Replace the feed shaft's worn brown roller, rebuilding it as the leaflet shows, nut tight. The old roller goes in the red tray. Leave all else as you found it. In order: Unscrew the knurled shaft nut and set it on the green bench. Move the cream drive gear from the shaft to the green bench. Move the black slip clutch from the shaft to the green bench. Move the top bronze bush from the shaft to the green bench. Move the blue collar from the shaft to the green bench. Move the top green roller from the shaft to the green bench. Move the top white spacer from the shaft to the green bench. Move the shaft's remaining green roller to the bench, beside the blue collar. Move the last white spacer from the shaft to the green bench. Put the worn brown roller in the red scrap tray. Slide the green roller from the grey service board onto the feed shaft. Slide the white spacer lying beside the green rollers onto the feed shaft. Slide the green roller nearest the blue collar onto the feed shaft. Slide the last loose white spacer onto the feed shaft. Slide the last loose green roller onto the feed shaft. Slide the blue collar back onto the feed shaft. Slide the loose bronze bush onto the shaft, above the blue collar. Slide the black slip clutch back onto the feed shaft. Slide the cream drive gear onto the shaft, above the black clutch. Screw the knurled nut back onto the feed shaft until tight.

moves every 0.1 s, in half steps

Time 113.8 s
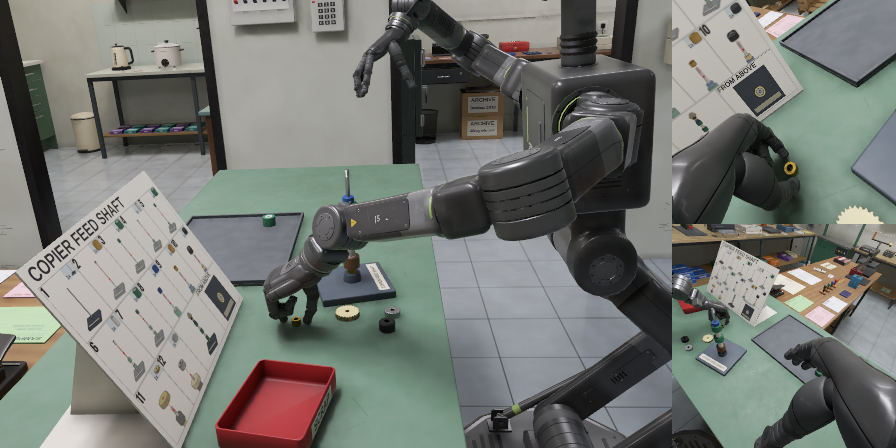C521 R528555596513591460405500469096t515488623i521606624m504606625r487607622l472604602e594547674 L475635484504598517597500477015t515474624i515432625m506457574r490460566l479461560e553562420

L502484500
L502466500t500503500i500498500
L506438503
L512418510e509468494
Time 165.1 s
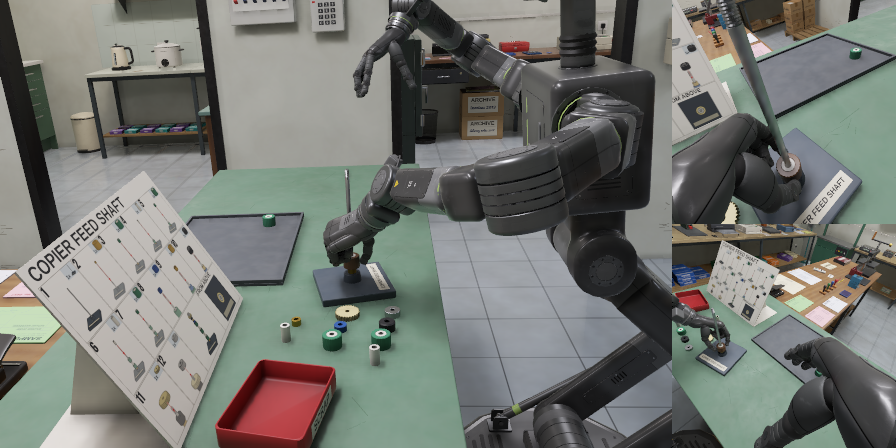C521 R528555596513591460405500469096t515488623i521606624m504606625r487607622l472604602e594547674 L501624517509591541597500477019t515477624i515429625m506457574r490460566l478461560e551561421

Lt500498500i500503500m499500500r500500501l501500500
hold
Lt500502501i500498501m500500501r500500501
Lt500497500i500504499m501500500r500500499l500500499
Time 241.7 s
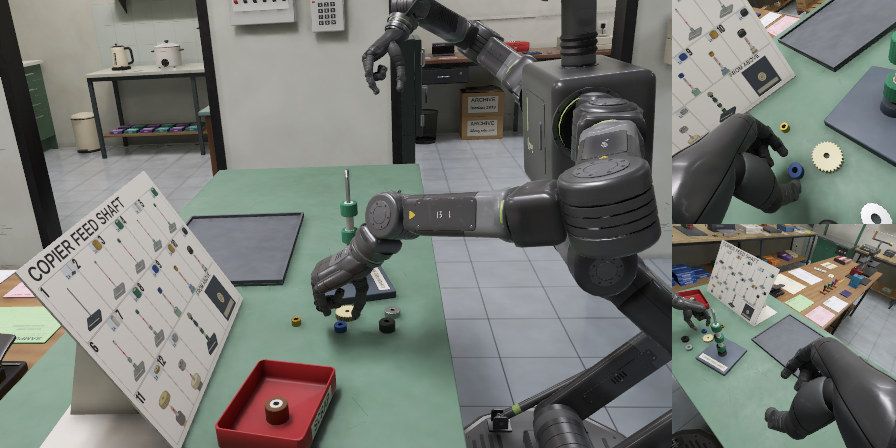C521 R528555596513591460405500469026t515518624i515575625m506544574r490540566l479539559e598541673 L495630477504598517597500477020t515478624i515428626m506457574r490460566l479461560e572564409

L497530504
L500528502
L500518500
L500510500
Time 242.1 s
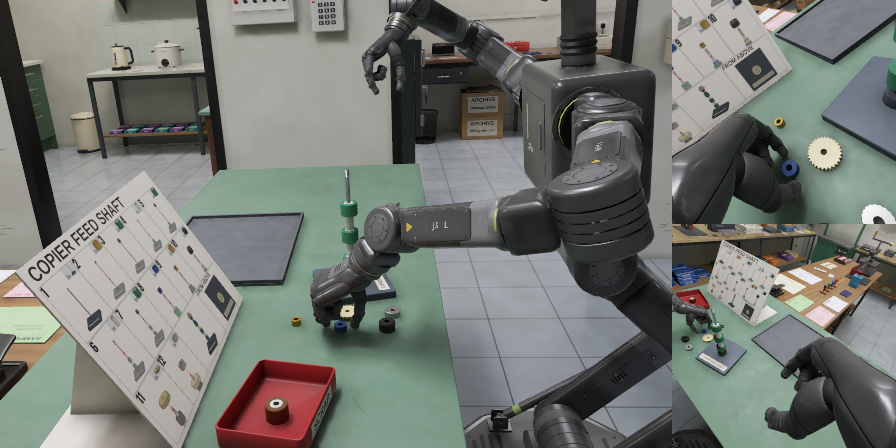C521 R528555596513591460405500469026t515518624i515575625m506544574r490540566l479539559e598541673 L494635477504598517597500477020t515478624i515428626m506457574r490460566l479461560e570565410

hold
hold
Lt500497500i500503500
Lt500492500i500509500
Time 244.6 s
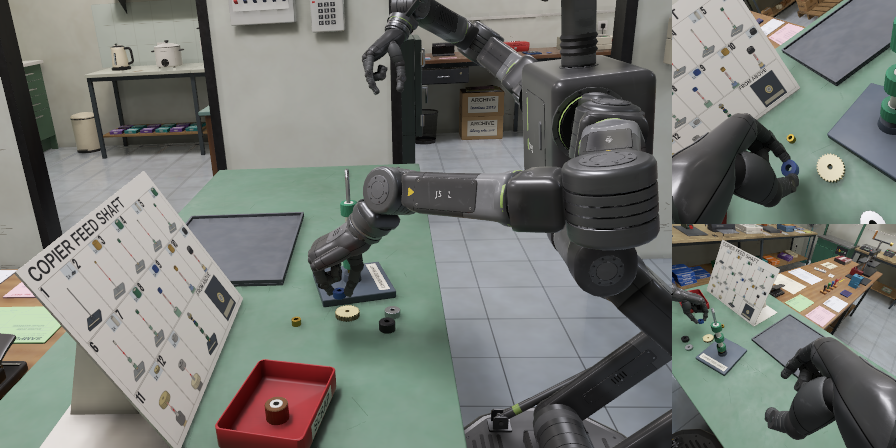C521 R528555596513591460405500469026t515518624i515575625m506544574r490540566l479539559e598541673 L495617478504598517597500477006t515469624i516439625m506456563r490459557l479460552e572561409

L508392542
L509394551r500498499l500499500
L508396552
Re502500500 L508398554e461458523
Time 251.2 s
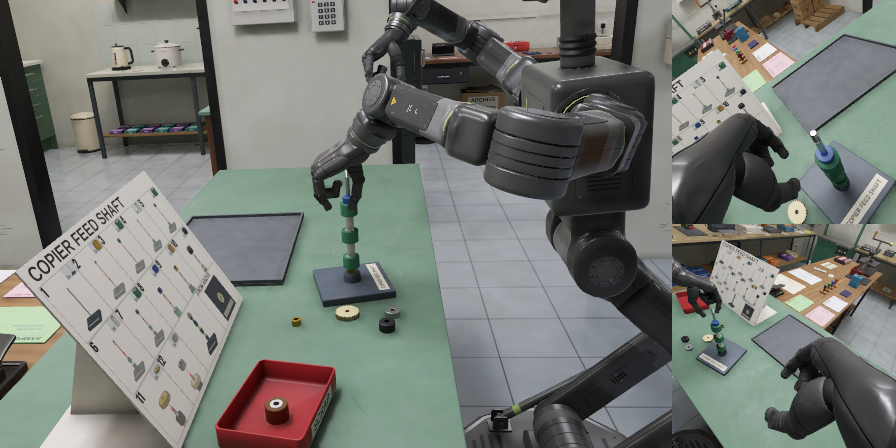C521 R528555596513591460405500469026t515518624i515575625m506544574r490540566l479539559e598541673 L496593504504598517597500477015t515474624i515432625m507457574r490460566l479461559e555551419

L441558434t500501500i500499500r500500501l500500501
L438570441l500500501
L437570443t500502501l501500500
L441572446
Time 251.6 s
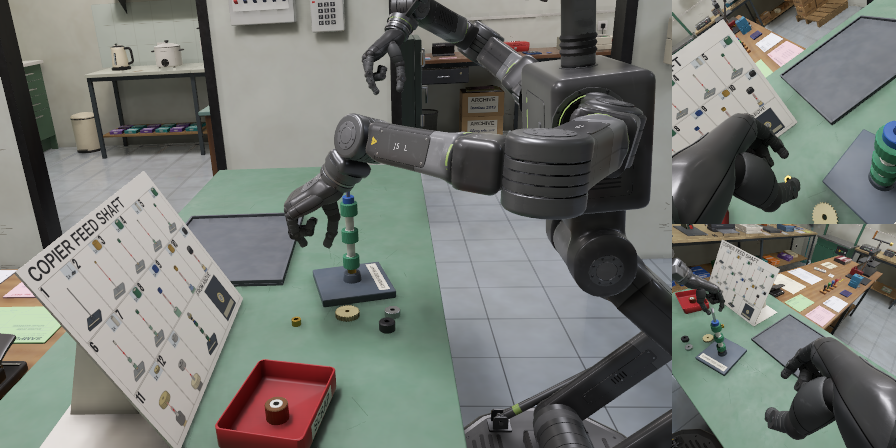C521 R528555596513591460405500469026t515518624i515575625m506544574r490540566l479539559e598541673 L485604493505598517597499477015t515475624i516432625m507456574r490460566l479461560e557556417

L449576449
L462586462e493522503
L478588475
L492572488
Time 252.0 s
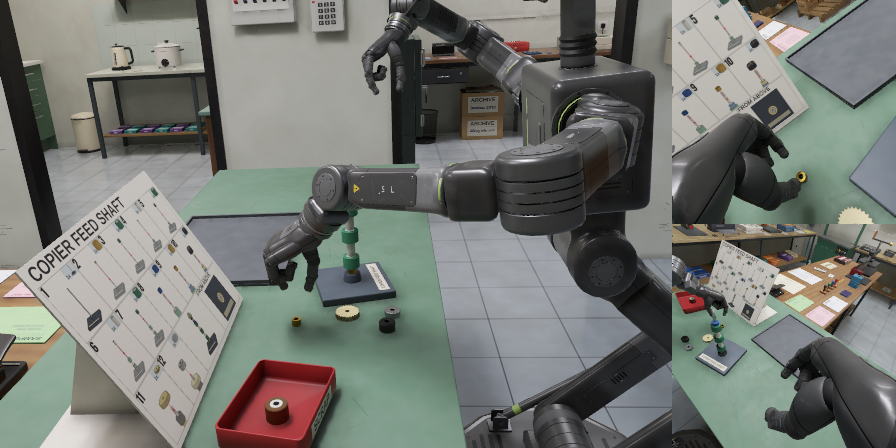C521 R527555596513591460405500469026t515518624i515575625m506544574r490540566l479539559e598542673 L476622484505598517597499477016t515475625i516431625m507456574r490460566l479461560e555561418

L501546496
L504522499
hold
hold
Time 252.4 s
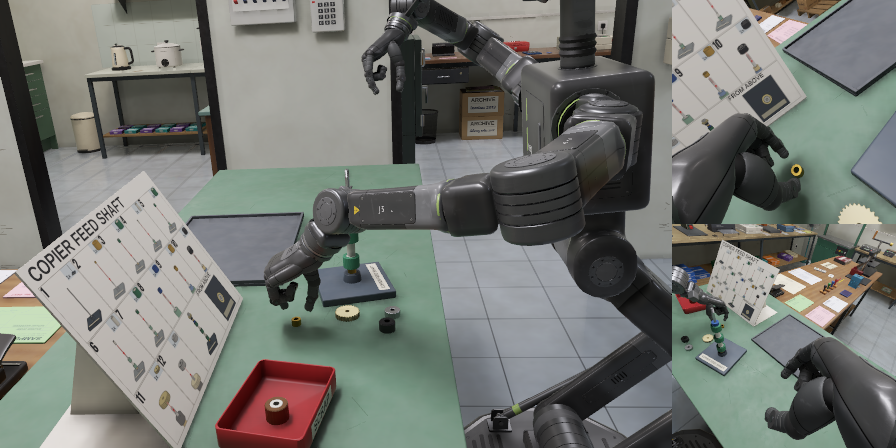C521 R527555596513591460405500469026t515518624i515575625m506544574r490540566l479539559e598541673 L476628483504598517597500477016t515475625i516431625m507456574r490460566l479461560e555563418

hold
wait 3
L502496502
hold
hold
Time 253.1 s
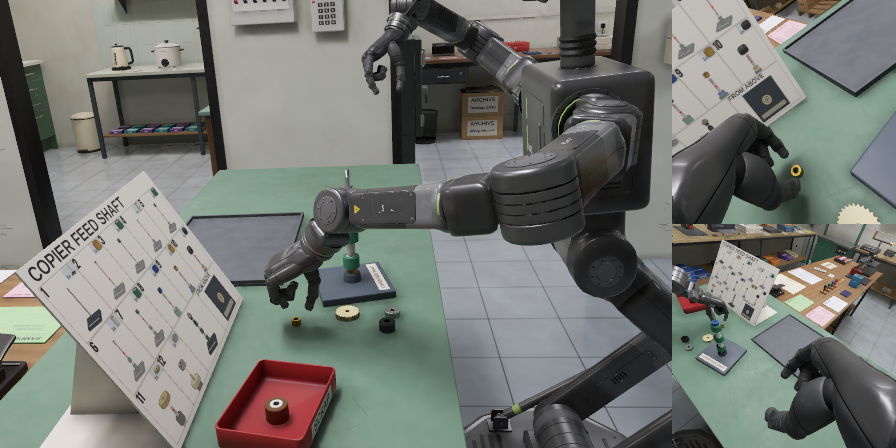C521 R527555596513591460405500469026t515518624i515575625m506544574r490540566l479539559e598541673 L476628483504598517597500477016t515475625i516431625m507456574r490460566l479461560e555563418

hold
L500508502
L498518502
L498528502
L498530502
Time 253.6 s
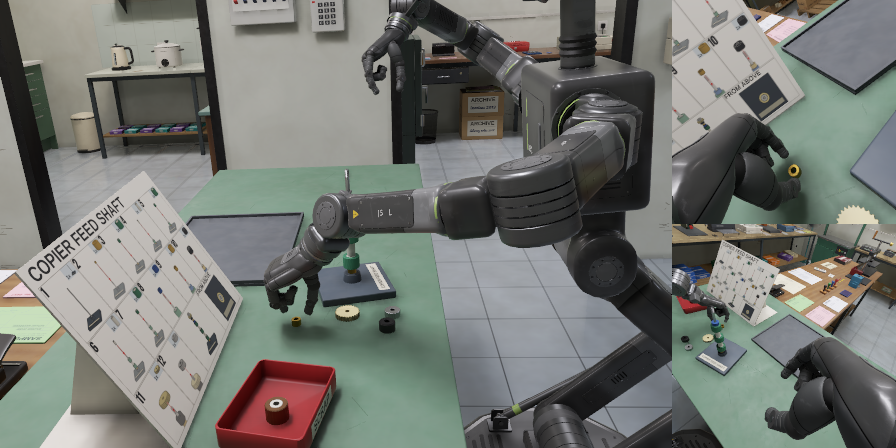C521 R527555596513591460405500469026t515518624i515575625m506544574r490540566l479539559e598541673 L475631484504598517597500477016t515475625i516431625m507456574r490460566l479461560e554564419

L500528500
L500520500
hold
hold
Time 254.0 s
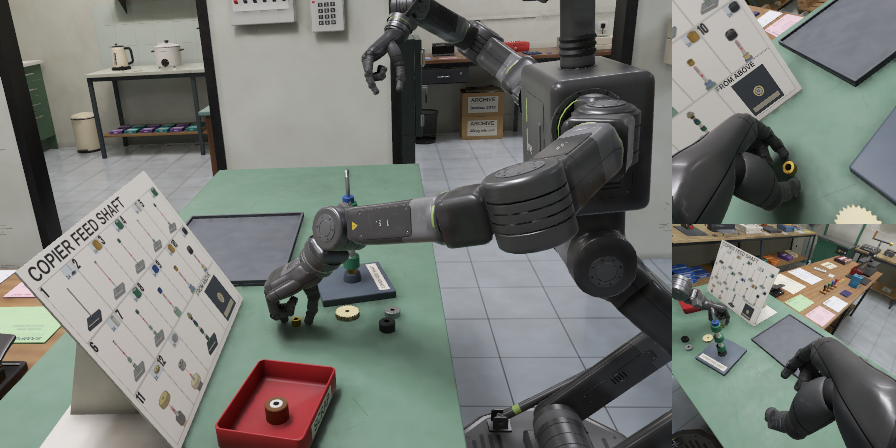C521 R527555596513591460405500469026t515518624i515575625m506544574r490540566l479539559e598541673 L475636484504598517597500477016t515475625i516431625m507456574r490460566l479461560e553566419

hold
Lt500496500i499501501
Lt500490500i500507501
Lt500494500i501511500
Lt500495500i501508500
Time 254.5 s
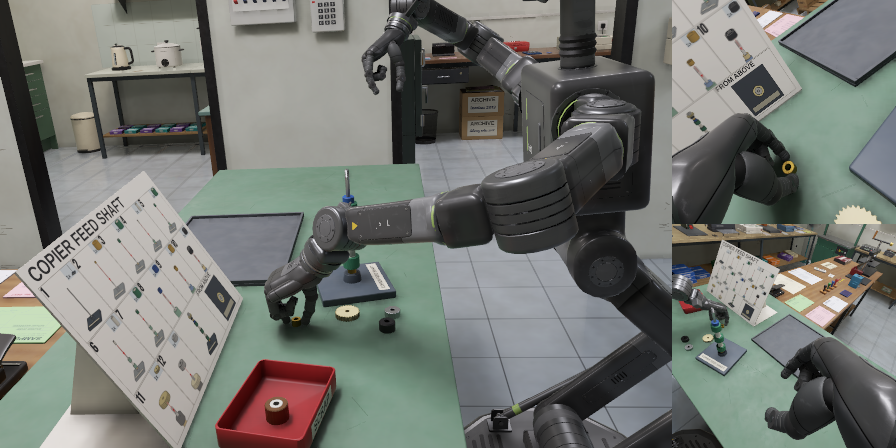C521 R527555596513591460405500469026t515518624i515575625m506544574r490540566l479539559e598541673 L475635484504598517597500477008t515469625i515435626m507456574r490460566l479461560e553566419

Li500503499
Lt501492498i501506498m500500499r500500499l500500499
Lt501487496i501511496m500500497r500500497l500500497
Lt501485495i502514495
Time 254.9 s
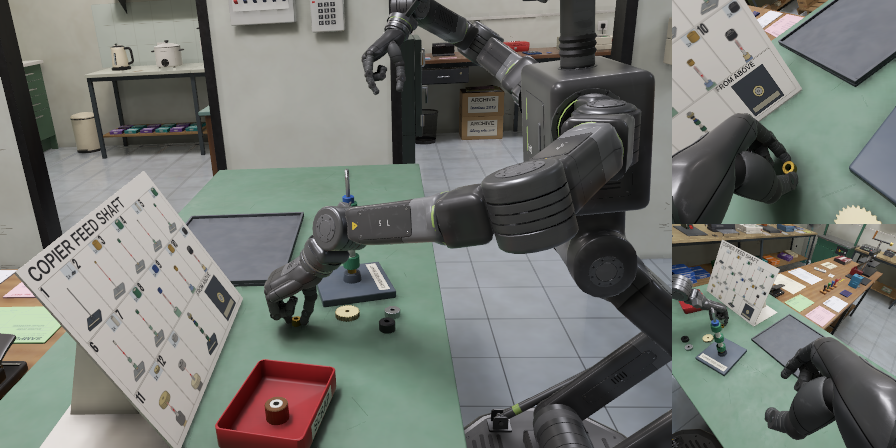C521 R527555596513591460405500469026t515518624i515575625m506544574r490540566l479539559e598541673 L475635484504598517597500477003t515466624i516440625m507456573r490460565l479461558e553566419

Lm500500497r500500497l501500497
Li502515495m500500497r500500497l501500498
Lm500500497r500500497l501499498
Lm500500497r500500497l500500498
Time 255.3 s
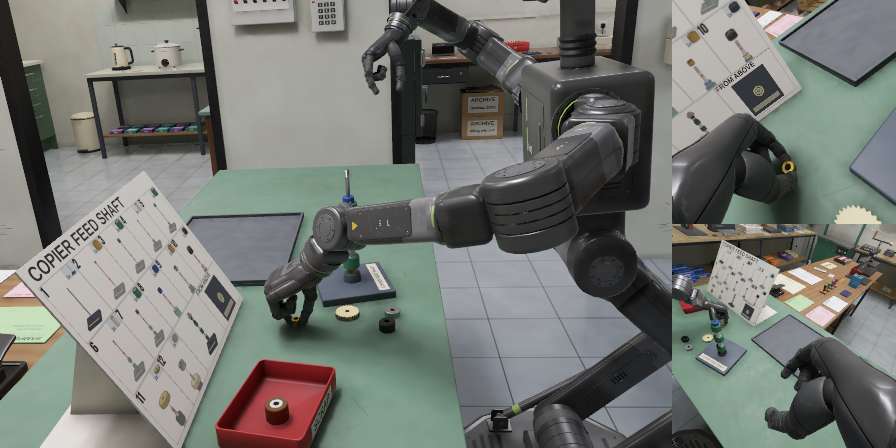C521 R527555596513591460405500469026t515518624i515575625m506544574r490540566l479539559e598541673 L475635484504598517597500477002t515466624i516441625m507456569r490460561l479460555e553566419

hold
Lt502486495m500500497r500499497l500500498
L502492500
L502476500m500500497r500499498l500499498
L502450500
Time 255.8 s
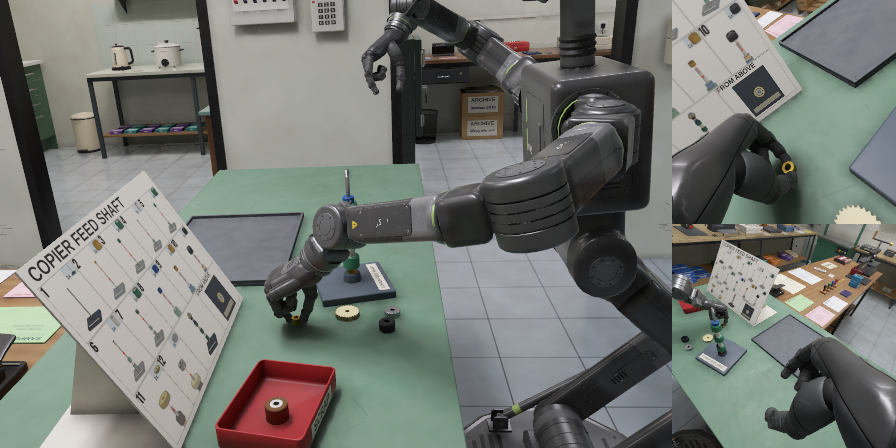C521 R527555596513591460405500469026t515518624i515575625m506544574r490540566l479539559e598541673 L475634484504598517597500477003t515466624i516441625m507456565r490459558l479460552e554566419

L502420500m500499498r499499499l500499499e507468495
L507398507
L513386517
L523390527m500500499r500499499l500499499
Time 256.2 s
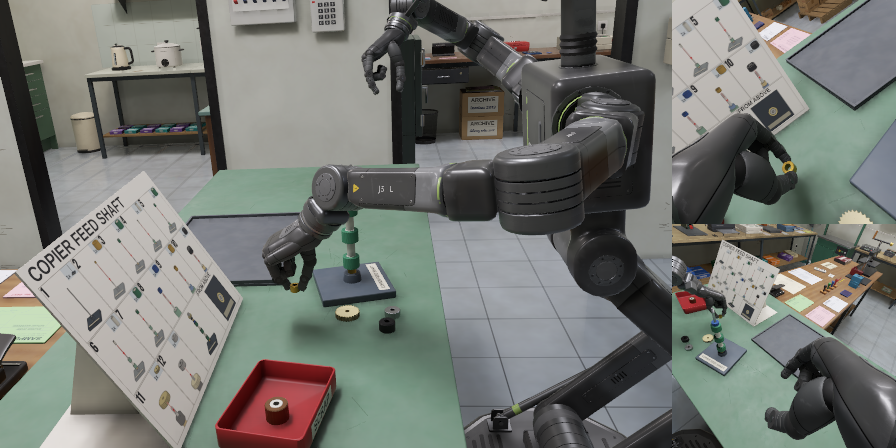C521 R527555596513591460405500469026t515518624i515575625m506544574r490540566l479539559e598541673 L476617485504598517597500477003t515466624i516441625m507455563r490458557l478459552e556559418

L528392536
L533396541
L534398545e492458509
L536398546
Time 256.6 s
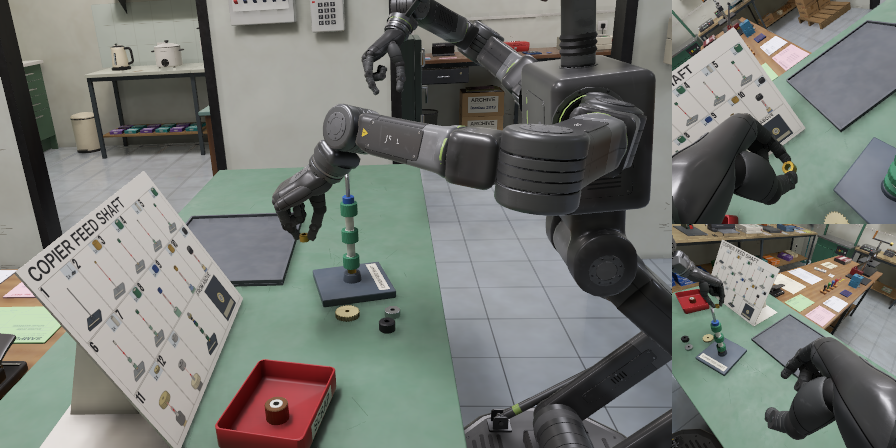C521 R527555596513591460405500469026t515518624i515575625m506544574r490540566l479539559e598541673 L482597493504598517597500477003t515466624i516441625m507455563r490458556l478458551e555553418

L536398546
L541402551
L548416560
L556436572e480452531
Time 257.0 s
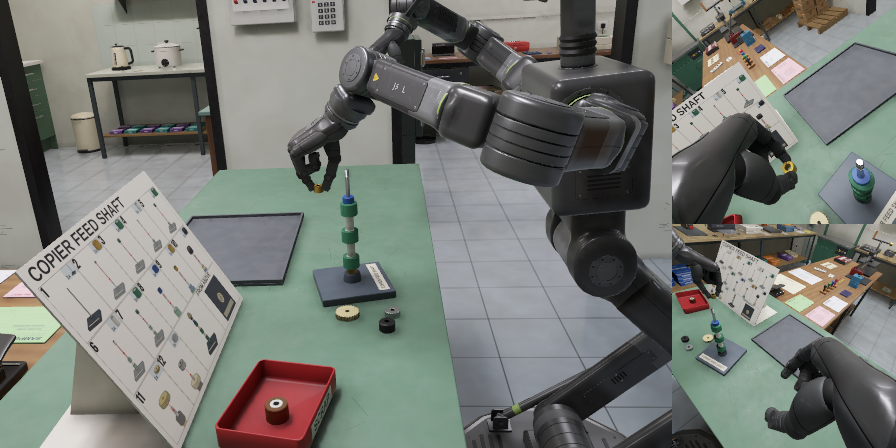C521 R527555596513591460405500469026t515518624i515575625m506544574r490540566l479539559e598541673 L490578503504598517597500477003t515466624i516441625m507455563r490458556l478458551e553545422

L560460579e475458536
L556480572e478466532
L543494553500500500500e481480527
L525500529
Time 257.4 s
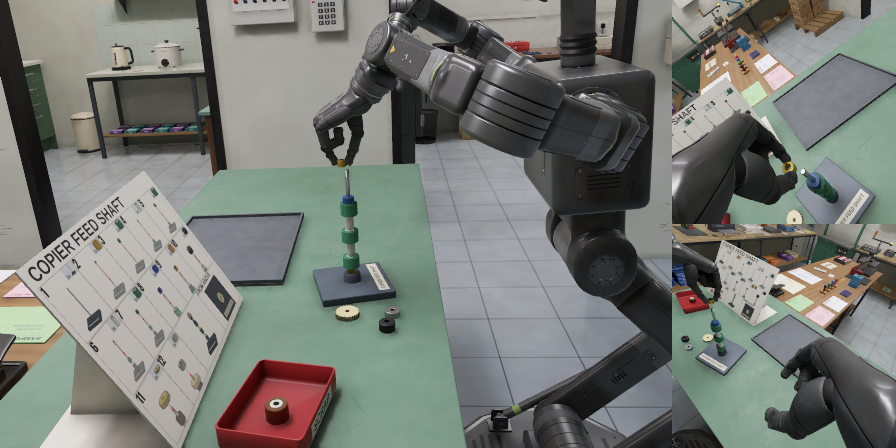C521 R528555597513591460405500469026t515518624i515575625m506544574r490540566l479539559e598541673 L500573516504598517597500478003t515466624i516441625m507455563r490458556l478458551e549538428

L512500512
hold
hold
hold
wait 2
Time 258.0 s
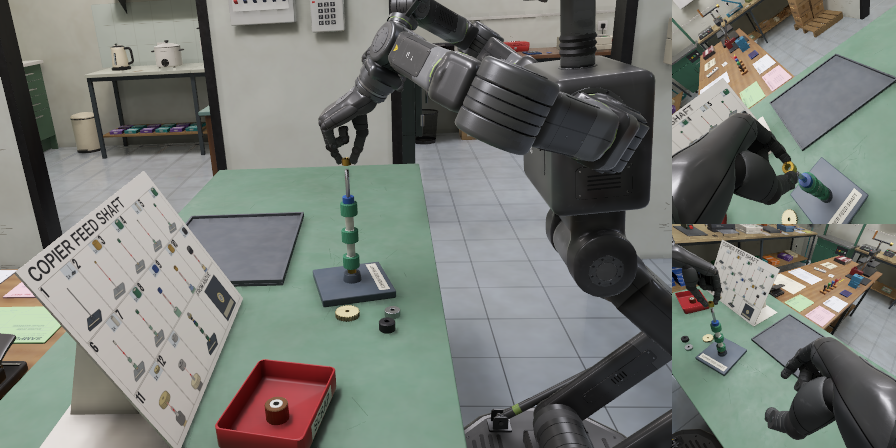C521 R527555596513591460405500469026t515518624i515575625m506544574r490540566l479539559e598541673 L501574518504598517597500477003t515466624i516441625m507455563r490458556l478458551e548538429

L502506500
L502512500
L502516498
L500514498
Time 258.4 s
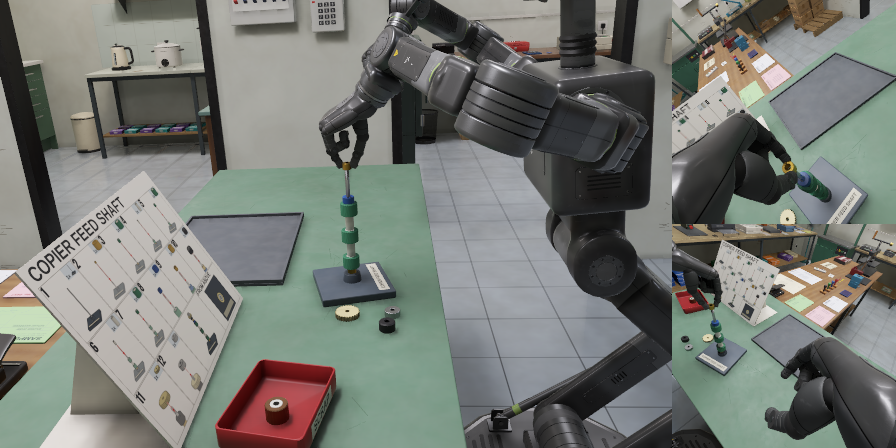C521 R527555596513591460405500469026t515518624i515575625m506544574r490540566l479539559e598541673 L501576518504598517597500477003t515466624i516441625m507455563r490458556l478458551e548539429

L500510498
hold
hold
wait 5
L500514498
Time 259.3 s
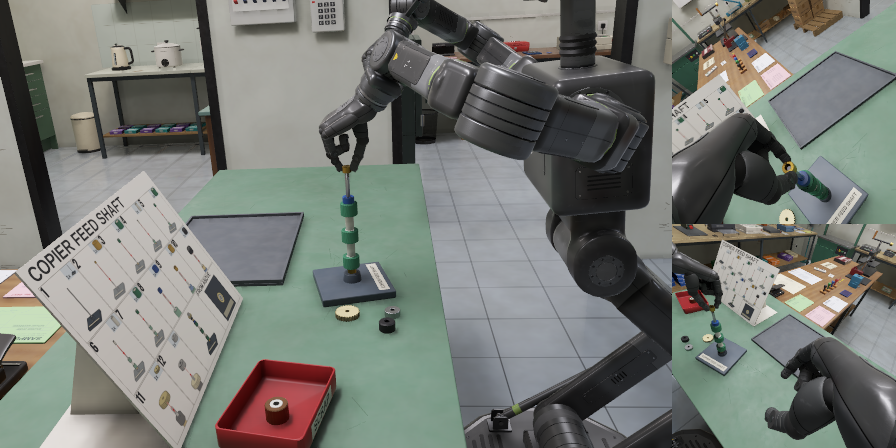C521 R527555596513591460405500469026t515518624i515575625m506544574r490540566l479539559e598541673 L501577518504598517597500477003t515466624i516441625m507455563r490458556l478458551e548539429

L500530498
L502546498
L502550498
L502544498
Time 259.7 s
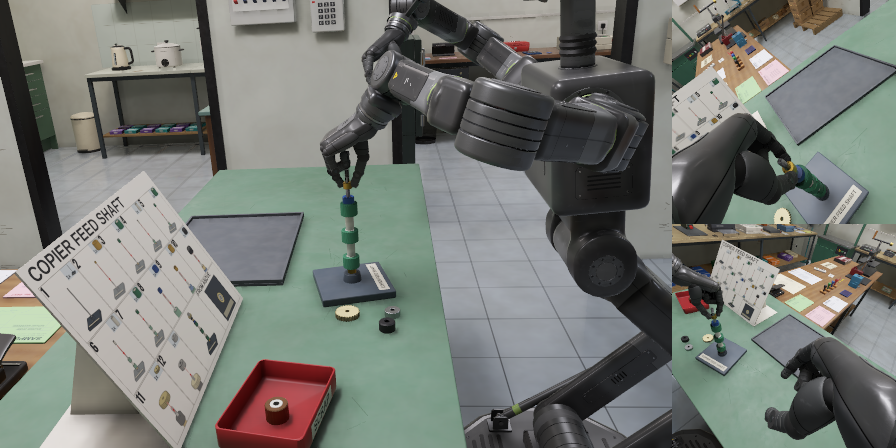C521 R527555596513591460405500469026t515518624i515575625m506544574r490540566l479539559e598541673 L501586518504598517597500477003t515466624i516441625m507455563r490458556l478458551e547543428

L502530498t501490497i502511496r500499500
Lt500496499i500504499r500499500
Lt500501500i500499500r500501500
Lt500501500i500499500r500501500
L500500498t500502500i500498500
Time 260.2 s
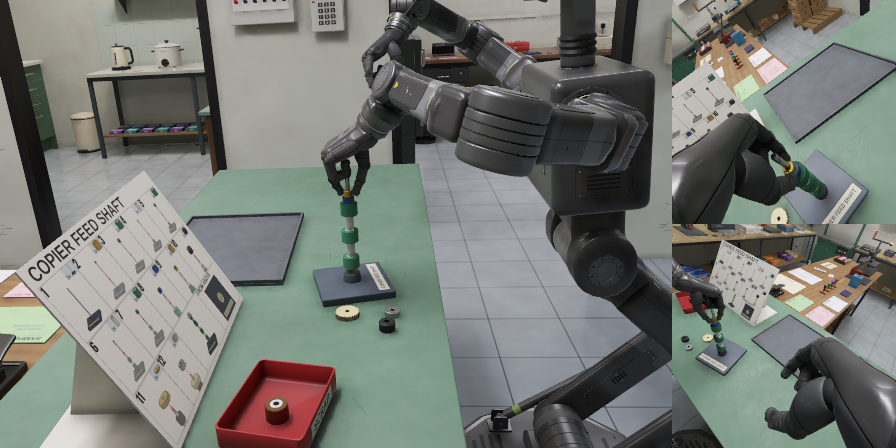C521 R527555596513591460405500469026t515518624i515575625m506544574r490540566l479539559e598541673 L501589518504598517597500477005t515467624i515439626m507455563r490458556l478458551e547545428

Lt500502500i499498500
Lt500506500i499494500m500500502r500500501l500501501
Lr500502503
Lm500501507r500501506l500501504
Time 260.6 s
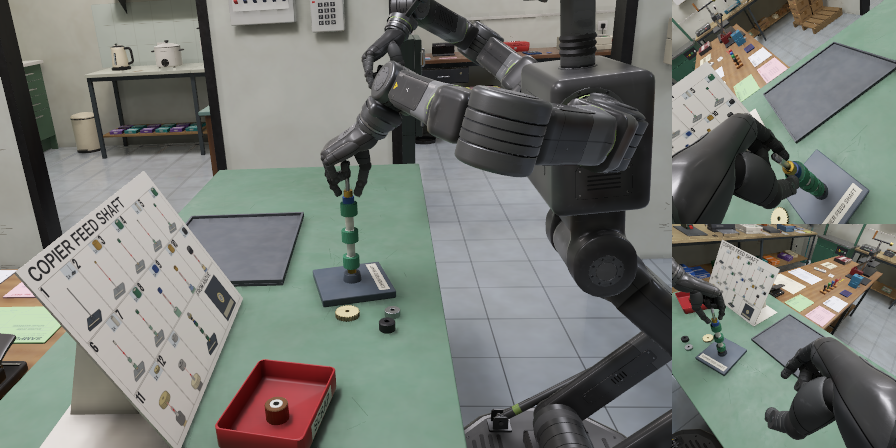C521 R527555596513591460405500469026t515518624i515575625m506544574r490540566l479539559e598541673 L501589518504598517597500477013t515472624i515434626m507455564r490459557l478459551e547545428

L502498500m500501504l501501503
Lm499501507r500500503l501501506
Lm499500505r500500502
Lm499500505r500500502l500501504
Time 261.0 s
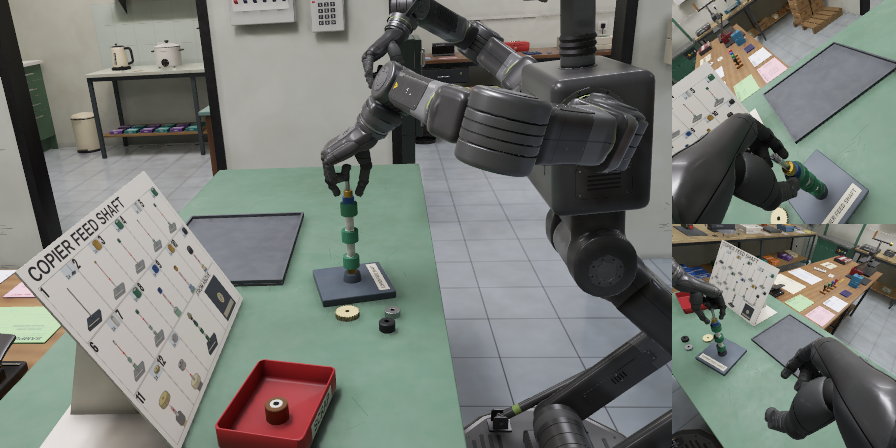C521 R527555596513591460405500469026t515518624i515575625m506544574r490540566l479539559e598541673 L501589518504598517597500478014t514474624i515432626m506457571r490460563l479460557e547545428

Lm500500502r500500502l500500502
L500496498m500500502r500500502l500500501
L500494498r500500502
L500492498
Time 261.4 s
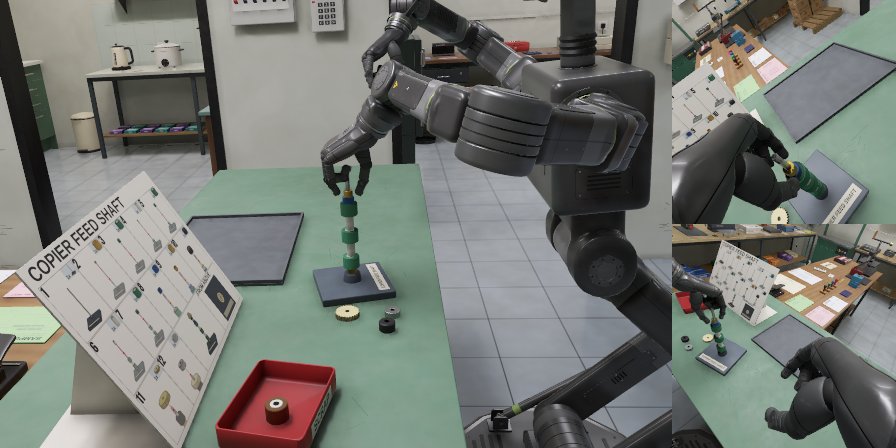C521 R527555596513591460405500469026t515518624i515575625m506544574r490540566l479539559e598541673 L501588518504598517597500477014t514474624i515432626m506457574r490460565l478461559e547545428

hold
hold
hold
L500498492
L497496481
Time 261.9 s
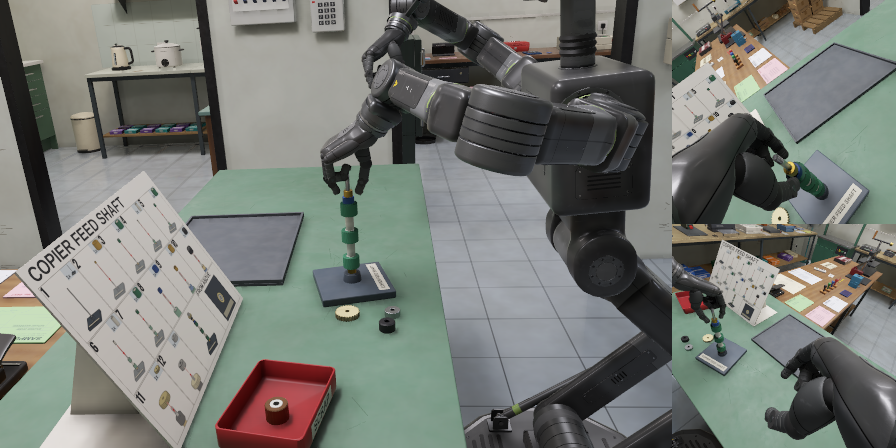C521 R527555596513591460405500469026t515518624i515575625m506544574r490540566l479539559e598541673 L501588518504598517597500477014t514474624i515432626m506457574r490460566l478461559e547545427

L493496462
L490498443t500503500i500498499e537510464
L497512422t500507500i500494499e557520448
L507528408i500494500e573530439
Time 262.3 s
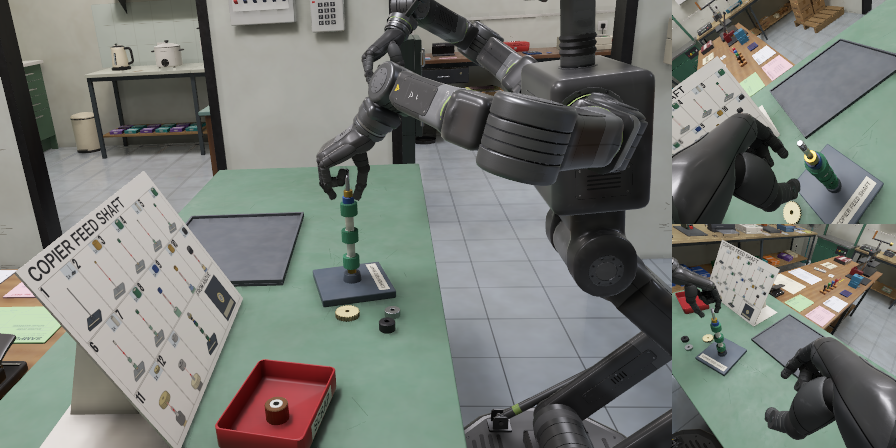C521 R527555597513591460405500469026t515518624i515575625m506544574r490540566l479539559e598541673 L499588510504598517597500477016t514475624i515431625m506457574r490460566l478461559e554547421

L524548407
L537564413
L544574421
L545576423t501500500
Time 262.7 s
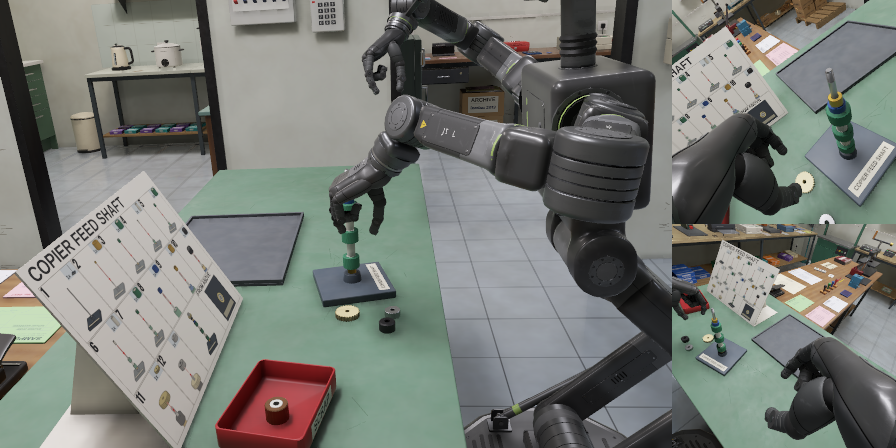C521 R528555596513591460405500469026t515518624i515575625m506544574r490540566l479539559e598541673 L505600491504598517597500477024t514481624i515426625m506457575r490460566l478461559e570556410

L544578427
L544582431
L535590446
L526594462
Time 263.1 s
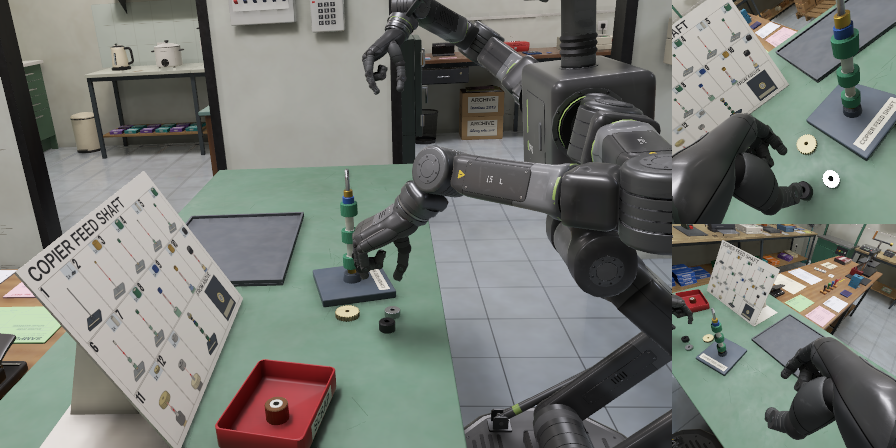C521 R528555596513591460405500469026t515518624i515575625m506544574r490540566l479539559e598541673 L513616477504598517597500478024t515481624i515426625m506457575r490460566l478461559e587562404

L516580481
L507554493
L502526498
hold
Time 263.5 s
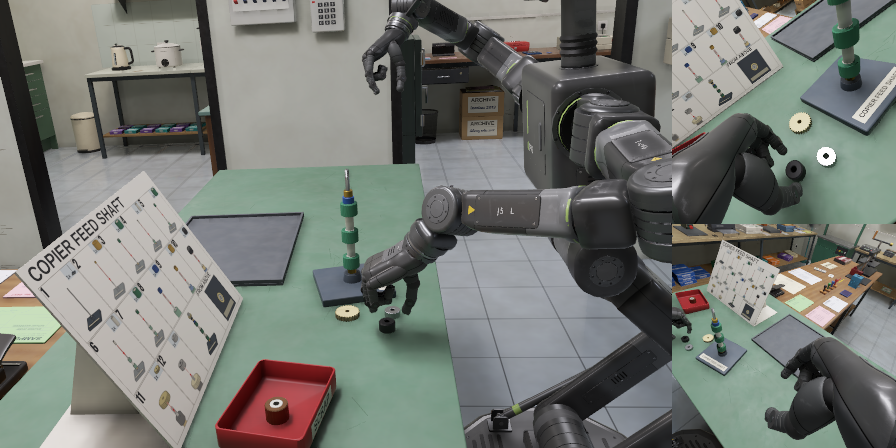C521 R528555596513591460405500469026t515518624i515575625m506544574r490540566l479539559e598541673 L515628475504598517597500477024t515481624i515426625m506457575r490460566l478461559e589564404

hold
hold
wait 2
L498500502
hold
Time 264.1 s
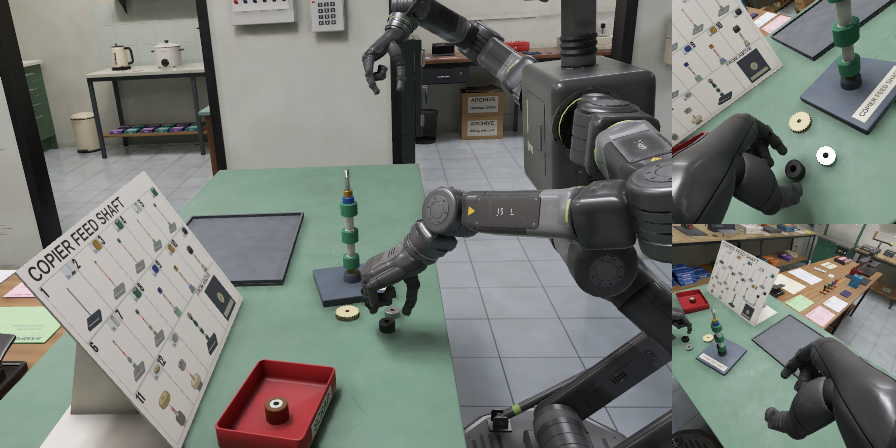C521 R528555596513591460405500469026t515518624i515575625m506544574r490540566l479539559e598541673 L515628475504598517597500477024t515481624i515426625m506457575r490460566l478461559e589564404

L498500502
hold
L500498502
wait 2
L498502500
L496512499
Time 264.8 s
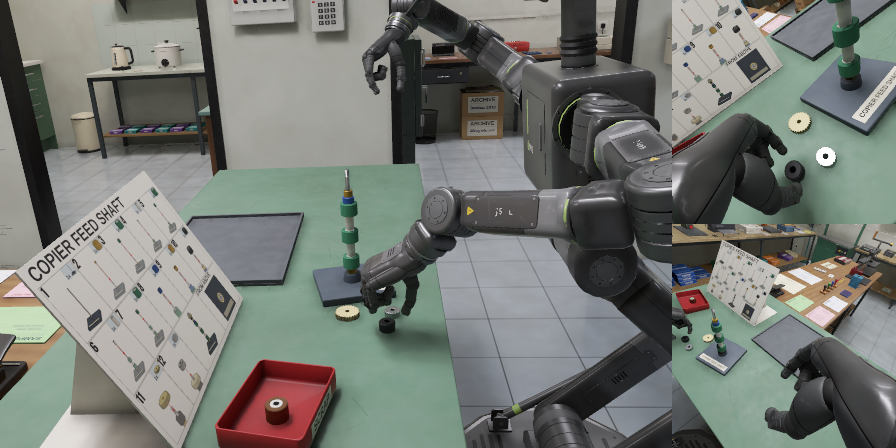C521 R528555596513591460405500469026t515518624i515575625m506544574r490540566l479539559e598541673 L515628475504598517597500477024t515481624i515426625m506457575r490460566l478461559e589564404

L494526501
L496530501
L498528502
L500520500
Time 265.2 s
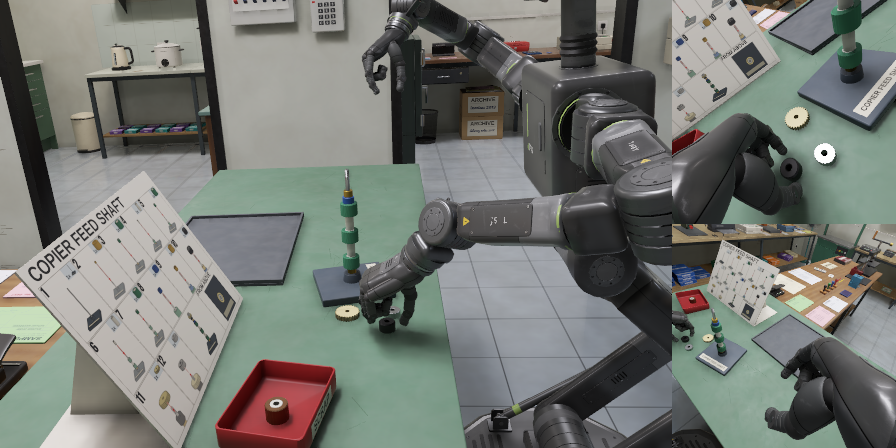C521 R528555596513591460405500469026t515518624i515575625m506544574r490540566l479539559e598541673 L514634475504598517597500477024t515481624i515426625m506457575r490460566l478461559e586564404

hold
hold
hold
Lt500495500i500506500
Lt500489500i500512500
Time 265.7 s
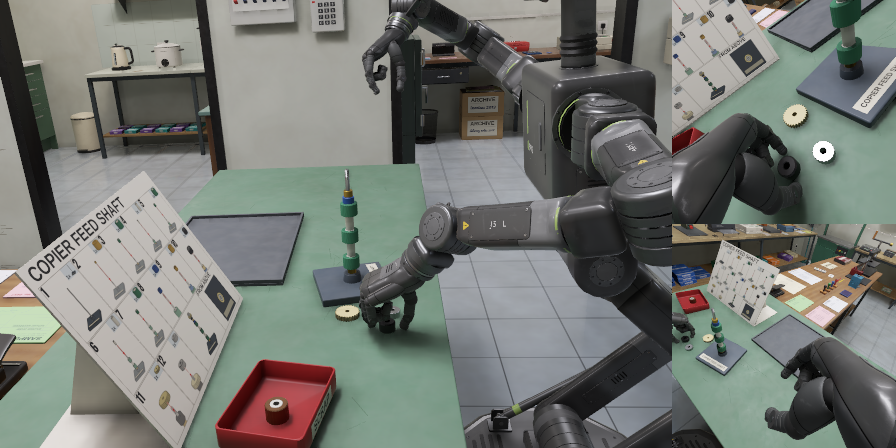C521 R528555596513591460405500469026t515518624i515575625m506544574r490540566l479539559e598541673 L514635475504598517597500477023t515480624i515427626m506457574r490460566l478461559e586564404

Lt500497500i500504500m500500499
Lt500492499i501508498m500500498r500500498l501500499
Lt501487497i502513496m500500497r500500497l501500497
Lt501485496i502514496m500500497
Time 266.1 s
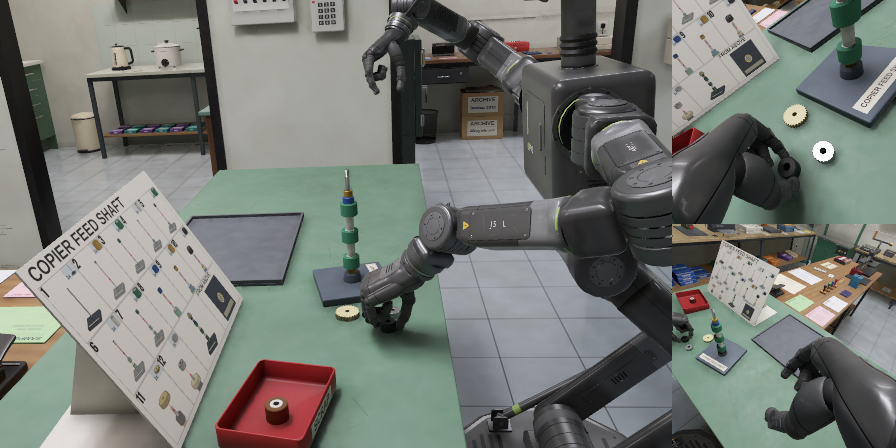C521 R528555596513591460405500469026t515518624i515575625m506544574r490540566l479539559e598541673 L514635475504598517597500477012t515473624i515435625m506457573r490460564l479461558e586564404

Lm500500497r500500497l501500497
Lm500500497r500500497
Lm500500497l500500498
Lm500500497r500500497l500500498
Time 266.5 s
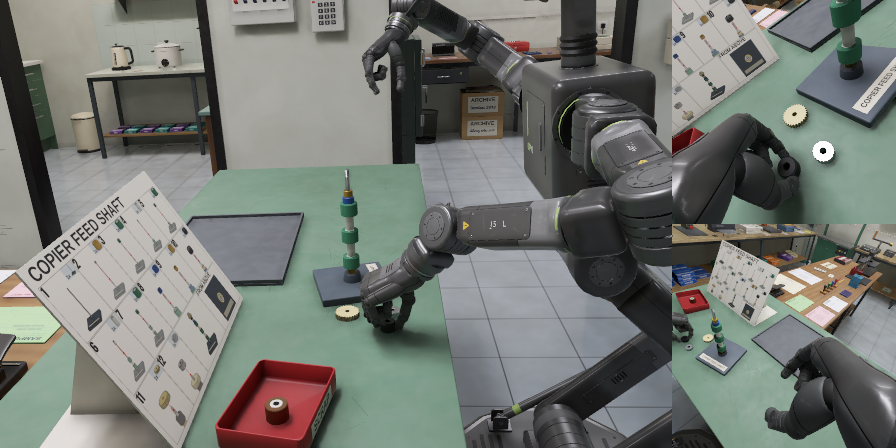C521 R528555596513591460405500469026t515518624i515575625m506544574r490540566l479539559e598541673 L514635475504598517597500477011t515472624i516435625m506457569r490460561l479461555e586564404

hold
L500496500m500500497r500499497l500499498
L500484500
L500464500m500500497l500499498
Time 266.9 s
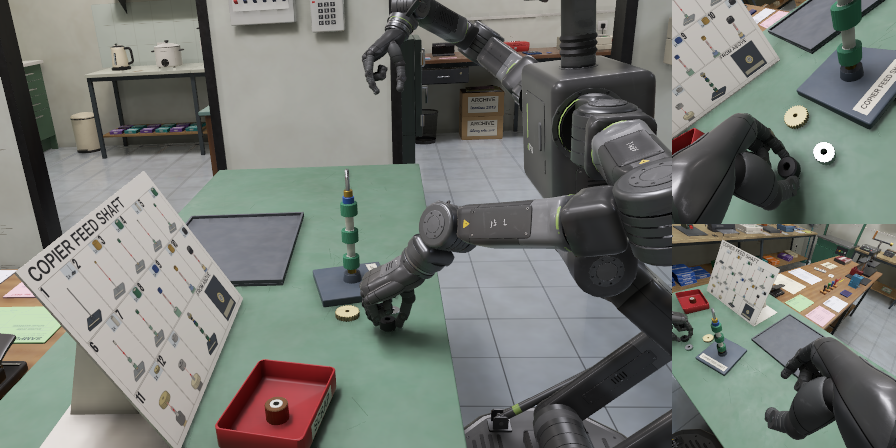C521 R528555596513591460405500469026t515518624i515575625m506544574r490540566l479539559e598541673 L514633475504598517597500477011t515472624i516435625m506457565r490459558l479460552e586564404

L498434502m500499498r499499499
L497406507
L495392517
L492388529t502487497m500499499r500499499l500499499
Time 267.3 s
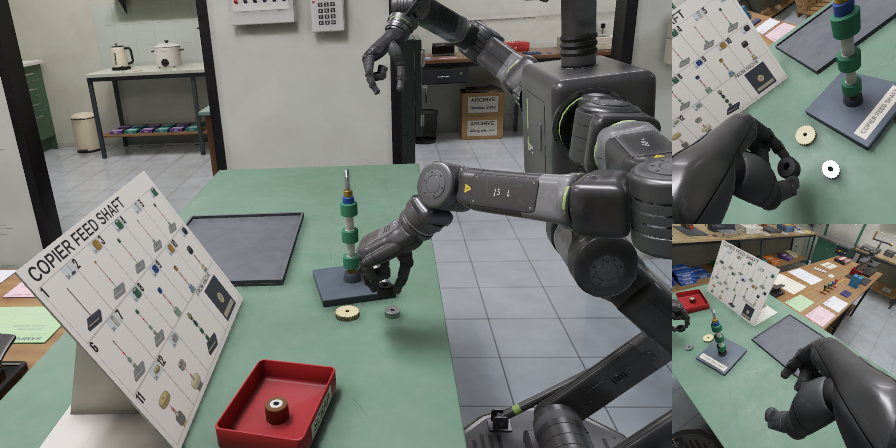C521 R528555596513591460405500469026t515518624i515575625m506544574r490540566l479539559e598541673 L514616477503598517597500478012t515472624i516435625m506456563r490458557l478459551e588563404

L486392542
Re500500500 L484396552e438468517
L481398557e430460523
L481398559e430452527
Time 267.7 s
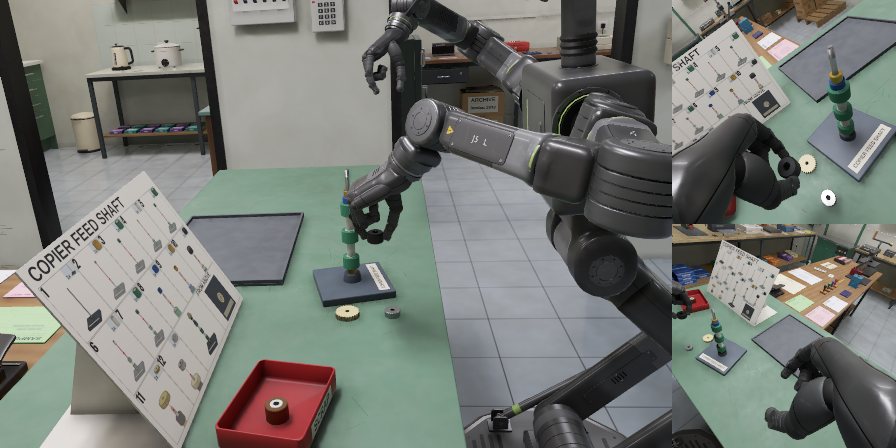C521 R528555596513591460405500469026t515518624i515575625m506544574r490540566l479539559e598541673 L511598485503598517597500477012t515472624i516435625m506455562r490458556l478458551e578558406

L483400560e429450533
L482402562
L479410569
L474424581
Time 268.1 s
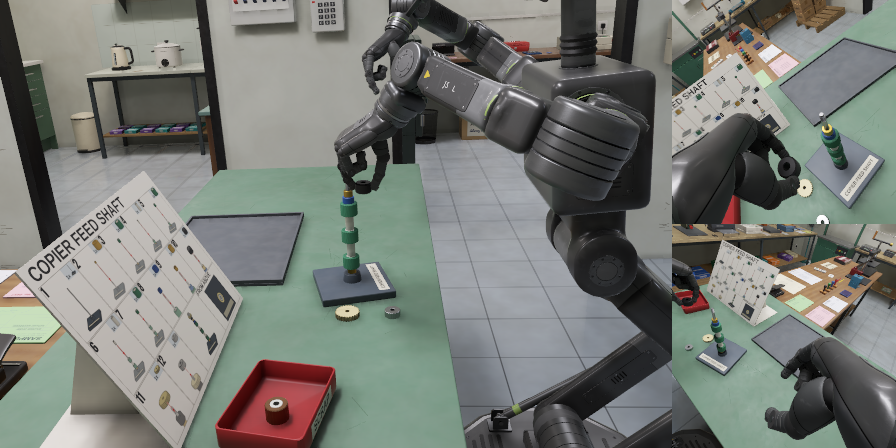C521 R528555596513591460405500469026t515518624i515575625m506544574r490540566l479539559e598541673 L507578499504598517597500477012t515472624i516435625m506455562r490458556l478458551e564548414

L472446592
L470470596e426452569
L477490579
L484498554
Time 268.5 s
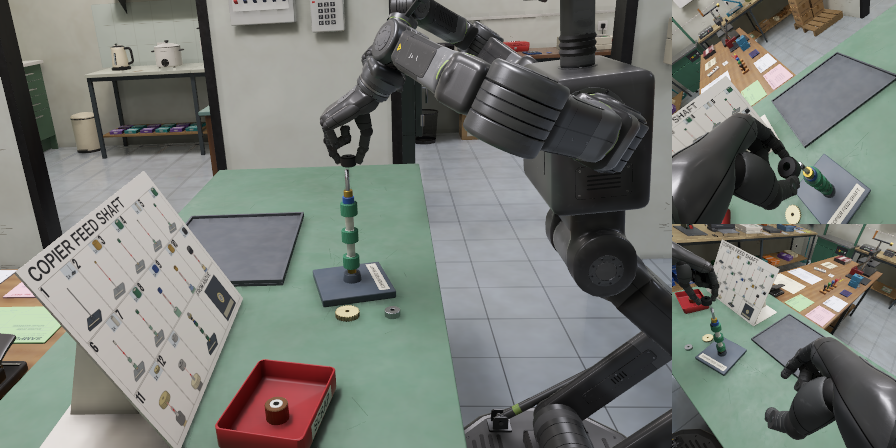C521 R527555597513591460405500469026t515518624i515575625m506544574r490540566l479539559e598541673 L502573516504599517597500477012t515472624i516435625m506455562r490458556l478458551e550539427

L493502525
hold
hold
hold
